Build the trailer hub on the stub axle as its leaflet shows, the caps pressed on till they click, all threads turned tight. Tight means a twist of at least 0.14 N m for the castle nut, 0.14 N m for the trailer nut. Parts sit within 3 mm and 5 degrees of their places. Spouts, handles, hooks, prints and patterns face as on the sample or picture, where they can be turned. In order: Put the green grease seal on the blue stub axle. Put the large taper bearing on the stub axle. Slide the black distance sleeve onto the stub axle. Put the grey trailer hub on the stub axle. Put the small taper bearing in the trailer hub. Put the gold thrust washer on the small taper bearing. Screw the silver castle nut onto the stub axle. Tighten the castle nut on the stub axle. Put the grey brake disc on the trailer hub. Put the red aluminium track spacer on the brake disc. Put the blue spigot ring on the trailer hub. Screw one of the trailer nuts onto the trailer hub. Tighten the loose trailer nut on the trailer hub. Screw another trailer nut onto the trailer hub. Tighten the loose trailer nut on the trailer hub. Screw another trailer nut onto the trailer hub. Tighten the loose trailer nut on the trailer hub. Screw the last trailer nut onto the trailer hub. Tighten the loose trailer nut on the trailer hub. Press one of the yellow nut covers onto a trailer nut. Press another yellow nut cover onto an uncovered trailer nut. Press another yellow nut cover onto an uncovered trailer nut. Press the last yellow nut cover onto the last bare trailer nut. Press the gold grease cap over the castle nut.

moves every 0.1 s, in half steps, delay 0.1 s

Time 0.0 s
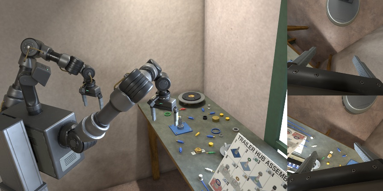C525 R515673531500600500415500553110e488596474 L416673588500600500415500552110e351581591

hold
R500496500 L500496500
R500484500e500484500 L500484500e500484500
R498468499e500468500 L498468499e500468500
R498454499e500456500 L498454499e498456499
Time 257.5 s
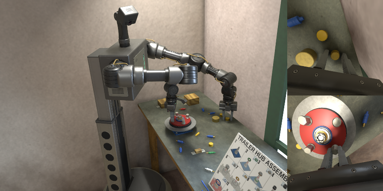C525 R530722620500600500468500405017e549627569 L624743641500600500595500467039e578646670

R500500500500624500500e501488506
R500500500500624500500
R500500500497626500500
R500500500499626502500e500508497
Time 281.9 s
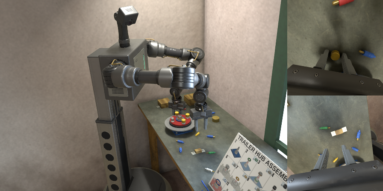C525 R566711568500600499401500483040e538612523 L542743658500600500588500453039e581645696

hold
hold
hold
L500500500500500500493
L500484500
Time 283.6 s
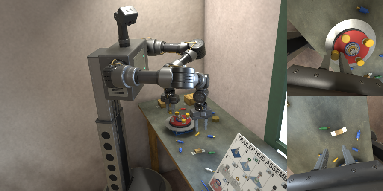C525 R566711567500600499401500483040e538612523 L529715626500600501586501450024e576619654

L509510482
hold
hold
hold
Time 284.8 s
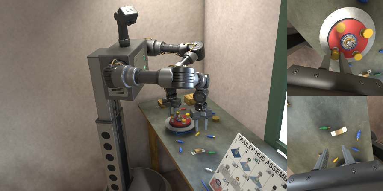C525 R566711568500600499401500483040e538612523 L531717620500600500586500450024e575621652

L500502500
L501506498
L501516498
L500524500
L499522502
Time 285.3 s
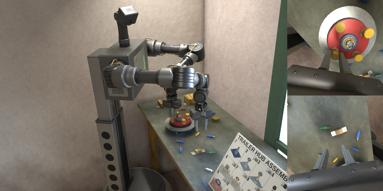C525 R566711568500600499401500483040e538612523 L531719620500600500586500450024e575623652

L500516500e496506495
L500514500e495506494
L500512500
L500516500
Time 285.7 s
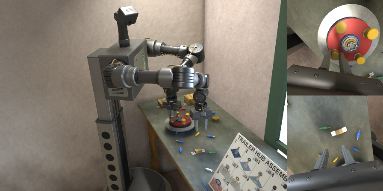C525 R566711568500600499401500483040e538612523 L531722620500600500586500450024e575625651

L502518501500500500500
L502518501
hold
hold
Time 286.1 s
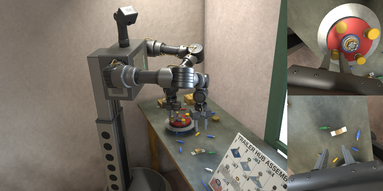C525 R565711568500600499401500483040e538612523 L530722620500600500586500450024e574625651

hold
L502508501
L502502501
L502500501
L500502500500498500510
L500502500500500500509
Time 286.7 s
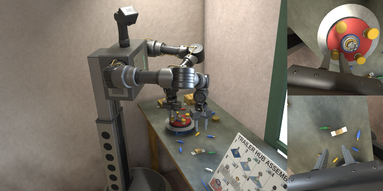C525 R566711568500600499401500483040e538612523 L531722620500600500586500450024e575625651

hold
hold
hold
hold
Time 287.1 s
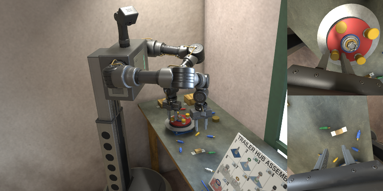C525 R566711568500600499401500483040e538612523 L531722620500600500586500450033e575625651

L499496502
L502474501
L506450502
L527446507
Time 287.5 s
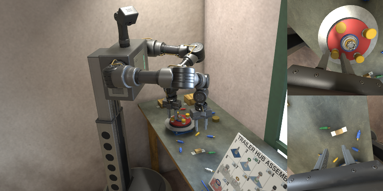C525 R566711568500600499401500483040e538612523 L531719620500600500586500450033e575624651

L553458516500500500529
L585482526
L611506532
L624524537500498500500e528502597
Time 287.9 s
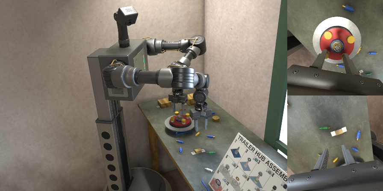C525 R566711568500600500401500483040e538612523 L544712624500600500586500450057e579615662

L627530536
L628530535
L627530536
L629532538
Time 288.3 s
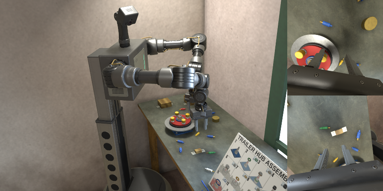C525 R566711568500600499401500483040e538612523 L570718631499600500587500450062e583617680

L626534538e502512531
L622538533
L612544530
L579550521
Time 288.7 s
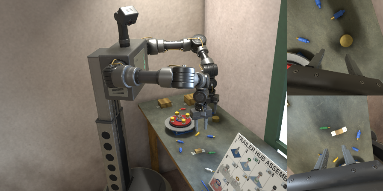C525 R566711568500600499401500483040e538612523 L596725639499600500587501450062e584620688

L547548514
L519532504
hold
hold
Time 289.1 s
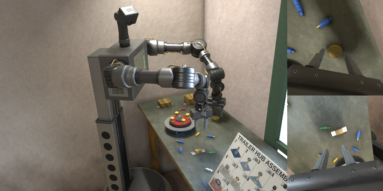C525 R566711568500600499401500483040e538612523 L605733641499600500587500450062e584627686

L497500498500498500500
L498500499
hold
L500510500
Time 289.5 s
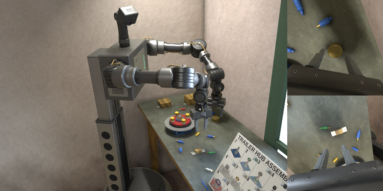C525 R566711568500600499401500483040e538612523 L605733641500600500587500451062e584627686

L500528500
L497540500
L497538500
L500526500
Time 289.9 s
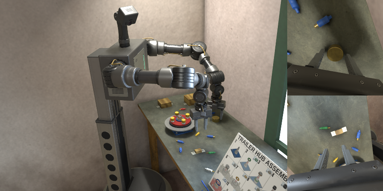C525 R566711568500600499401500483040e538612523 L605739641499600500587501451062e583631685

L500512500
hold
hold
hold
L500500500501500498478
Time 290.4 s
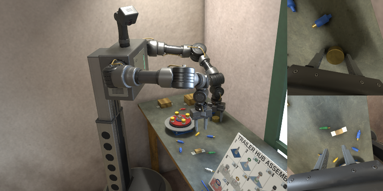C525 R566711568500600499401500483040e538612523 L605742641500600500587500451062e583634684

hold
L500500500500500500500
hold
L500496500
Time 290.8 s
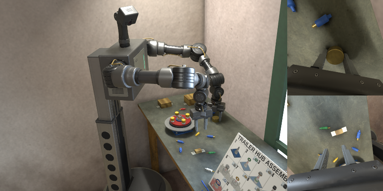C525 R566711568500600499401500483040e538612523 L605742641500600500587500451046e583634684

L498476499
L496450499
L485428497
L472416491
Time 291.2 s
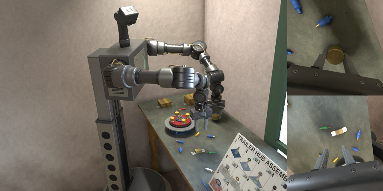C525 R566711568500600499401500483040e538612523 L604735641500600500587500451046e584630686

L452420487500500500500
L434436481e501454508
L413454476e499464494
L395466470
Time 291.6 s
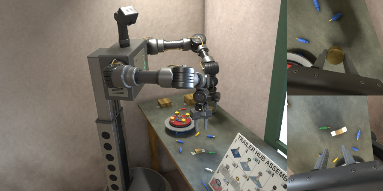C525 R566711568500600499401500483040e538612523 L593720638501600500587499451046e584620689

L386476469502498501500
L382478465
L380478467
L380478467e490492433
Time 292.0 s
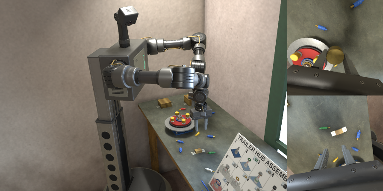C525 R566711568500600499401500483040e538612523 L570715631501600500588499452046e584616684

L383484466e487490423
L392492471499498502500
L421508476
L451520486
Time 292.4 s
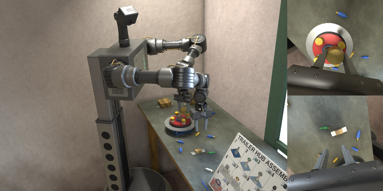C525 R566711567500600499401500483040e538612523 L547712625501600500588499452046e581615669

L479518495
hold
hold
hold
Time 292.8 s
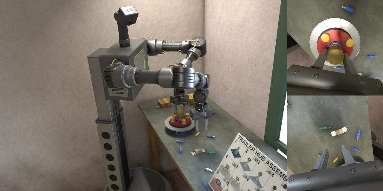C525 R566711568500600499401500483040e538612523 L543715624500600500588500453046e580619664

hold
L500502500
L499508502
L499520502
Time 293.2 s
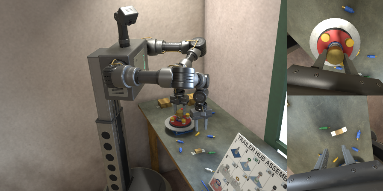C525 R566711568500600499401500483040e538612523 L543715624500600500588500453046e580619664

L500530500
L500532500
L500526500
L500518500
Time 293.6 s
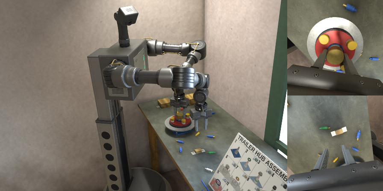C525 R566711568500600499401500483040e538612523 L543721624500600500588500453046e580624664

L500512500
L499514502
L499518502500500500500
hold
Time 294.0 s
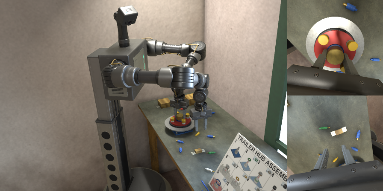C525 R565711568500600499401500483040e538612523 L543722624500600500588500453046e580625663

hold
L499510502
L499502502
L499500502
L499500502500500500510
L499500502500500500509
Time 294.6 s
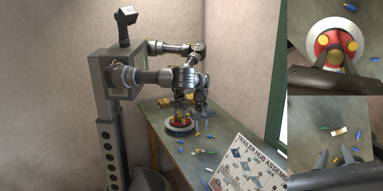C525 R566711568500600499401500483040e538612523 L543722624500600500588500453046e580625663

hold
hold
hold
hold
L498496499
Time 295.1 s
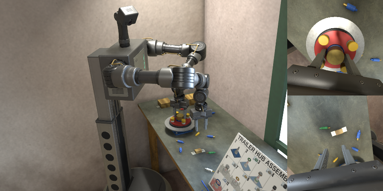C525 R566711568500600499401500483040e538612523 L543722624500600500588500453055e580625663

L500478500
L500458503
L507450518
L513456539e512454541
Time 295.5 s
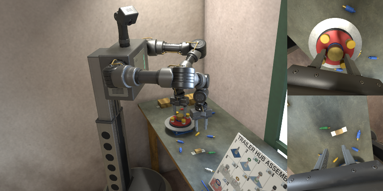C525 R566711568500600499401500483040e538612523 L543716624500600500588500453055e580622664

L524470572e517462572
L532482598
L536494613
L538498617
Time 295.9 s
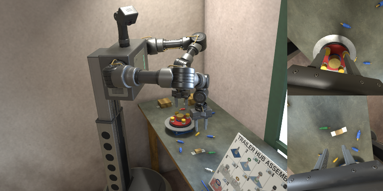C525 R566711567500600500401500483040e538612523 L548711640500600500588500453055e583615678

L535500615
L532500605
L526500583
L518500560
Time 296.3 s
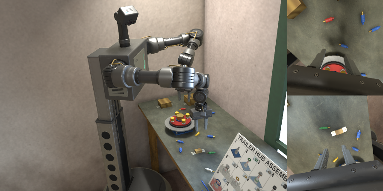C525 R566711568500600499401500483040e538612523 L555711663500600500588500453055e583615707

L512500531
hold
L501500498
hold
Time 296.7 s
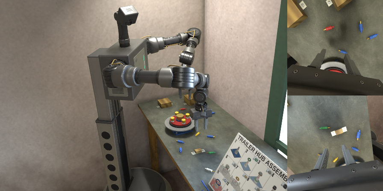C525 R566711568500600499401500483040e538612523 L557711669500600500588500453055e581615718

hold
hold
hold
hold
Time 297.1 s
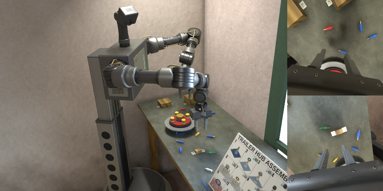C525 R566711568500600499401500483040e538612523 L557711669500600500588500453055e581615717

hold
hold
hold
hold
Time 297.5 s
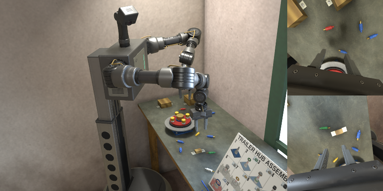C525 R566711568500600499401500483040e538612523 L557711669500600500588500453055e581615717

hold
hold
hold
hold
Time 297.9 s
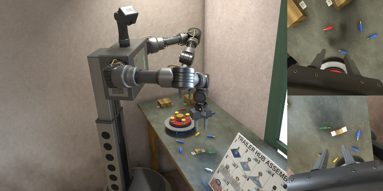C525 R566711568500600499401500483040e538612523 L557711669500600500588500453055e581615717

done
